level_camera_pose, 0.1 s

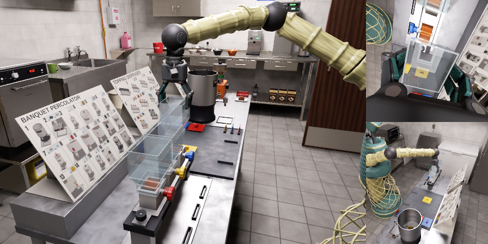R -28 284 875, 0 100 0, -96 0 29, 88. Base. Camera 614, 0 38 93, 100 0 0
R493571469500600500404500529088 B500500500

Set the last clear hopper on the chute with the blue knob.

R493569459500600500404500529076
